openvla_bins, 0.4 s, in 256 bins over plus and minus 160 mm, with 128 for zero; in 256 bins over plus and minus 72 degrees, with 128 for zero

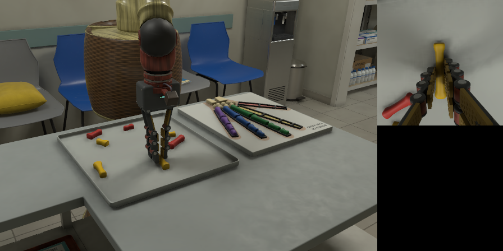R -73 64 937, -2 92 40, -89 17 -43, 13. Base. Camera 1289, 2 -91 -40

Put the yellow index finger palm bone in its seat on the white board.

134 99 122 128 121 125 0 128 128 128
